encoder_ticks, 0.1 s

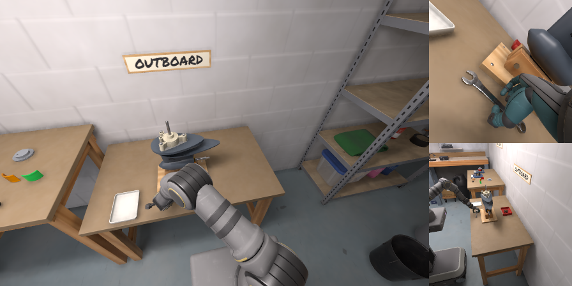R joints -38 61 3 92 -90 28 131, 486 265 8, 0 0 -100, 99 -15 0, 15, tips 14 20 91, 14 59 92, 5 37 63. Torso joints 541. Base. Head -12 44. Camera 20 143 817, 70 -15 -69, -21 -98 0
1618,2746,2078,3090,1019,2372,3534,15,14,20,91,14,59,92,5,37,63,541,0,0,2048,1912,2549

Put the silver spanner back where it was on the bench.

1624,2768,2086,3077,997,2377,3553,15,14,21,91,13,59,92,5,37,63,541,0,0,2048,1913,2548
